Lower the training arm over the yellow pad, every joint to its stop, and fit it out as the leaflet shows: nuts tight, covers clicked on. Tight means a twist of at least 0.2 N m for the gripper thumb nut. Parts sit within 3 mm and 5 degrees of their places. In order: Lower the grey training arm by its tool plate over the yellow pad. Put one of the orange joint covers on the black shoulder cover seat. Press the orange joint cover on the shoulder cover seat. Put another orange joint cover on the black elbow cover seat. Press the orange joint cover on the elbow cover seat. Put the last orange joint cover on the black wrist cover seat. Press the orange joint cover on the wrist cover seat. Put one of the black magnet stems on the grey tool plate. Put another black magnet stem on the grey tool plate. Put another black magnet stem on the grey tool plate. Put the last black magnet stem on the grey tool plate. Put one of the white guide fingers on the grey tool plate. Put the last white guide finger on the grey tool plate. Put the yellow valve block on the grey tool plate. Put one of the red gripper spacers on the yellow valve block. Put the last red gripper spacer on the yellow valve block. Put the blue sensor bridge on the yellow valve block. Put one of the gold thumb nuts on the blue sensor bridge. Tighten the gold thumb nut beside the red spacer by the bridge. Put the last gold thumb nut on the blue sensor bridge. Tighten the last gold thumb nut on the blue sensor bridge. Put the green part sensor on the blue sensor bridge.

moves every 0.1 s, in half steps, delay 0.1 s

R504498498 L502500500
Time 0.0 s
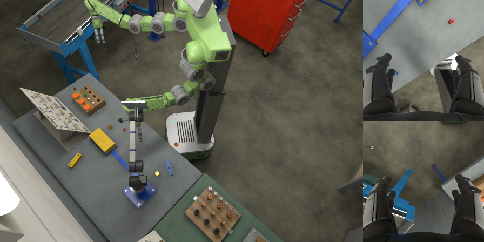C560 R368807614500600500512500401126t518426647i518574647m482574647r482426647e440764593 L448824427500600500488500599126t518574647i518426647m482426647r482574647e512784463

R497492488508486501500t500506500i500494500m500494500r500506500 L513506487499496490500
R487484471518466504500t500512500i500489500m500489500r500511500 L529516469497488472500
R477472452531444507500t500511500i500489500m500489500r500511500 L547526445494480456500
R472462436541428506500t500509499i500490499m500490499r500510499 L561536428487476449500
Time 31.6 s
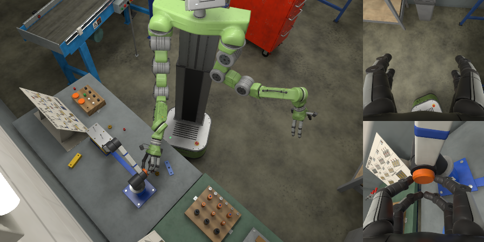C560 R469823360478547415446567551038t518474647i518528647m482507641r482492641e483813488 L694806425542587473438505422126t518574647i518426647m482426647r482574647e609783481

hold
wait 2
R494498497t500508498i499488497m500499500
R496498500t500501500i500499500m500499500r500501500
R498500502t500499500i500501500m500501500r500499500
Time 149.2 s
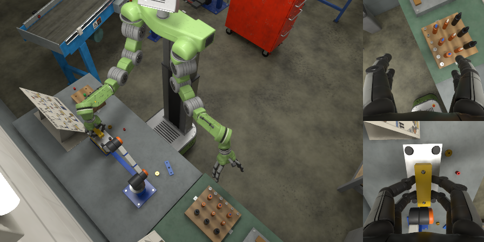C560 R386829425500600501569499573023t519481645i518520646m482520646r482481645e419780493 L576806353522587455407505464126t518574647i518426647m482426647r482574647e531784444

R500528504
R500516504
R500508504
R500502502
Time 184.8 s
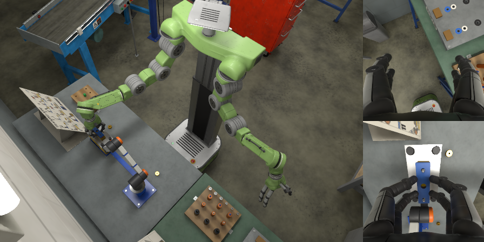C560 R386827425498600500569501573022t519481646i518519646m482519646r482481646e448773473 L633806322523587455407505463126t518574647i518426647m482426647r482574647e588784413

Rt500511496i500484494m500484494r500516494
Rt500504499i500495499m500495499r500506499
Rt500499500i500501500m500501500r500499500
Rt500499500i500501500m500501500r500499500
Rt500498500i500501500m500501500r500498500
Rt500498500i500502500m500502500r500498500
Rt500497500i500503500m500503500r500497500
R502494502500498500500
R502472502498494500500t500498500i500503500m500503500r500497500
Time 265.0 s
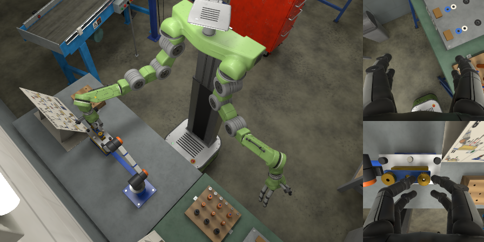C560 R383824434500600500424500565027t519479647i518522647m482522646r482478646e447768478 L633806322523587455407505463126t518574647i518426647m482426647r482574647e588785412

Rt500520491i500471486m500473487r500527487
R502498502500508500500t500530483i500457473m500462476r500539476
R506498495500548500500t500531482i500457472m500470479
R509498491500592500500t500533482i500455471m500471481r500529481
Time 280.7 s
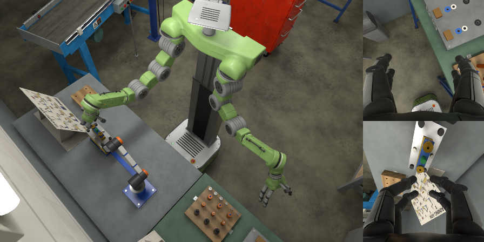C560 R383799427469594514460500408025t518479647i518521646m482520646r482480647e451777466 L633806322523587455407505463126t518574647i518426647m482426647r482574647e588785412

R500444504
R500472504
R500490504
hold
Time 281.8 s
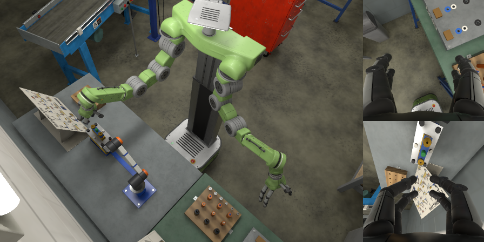C560 R383789427469594514460501409025t518479647i518521646m482520646r482480647e450768465 L633806322523587455407505463126t518574647i518426647m482426647r482574647e588785412

done
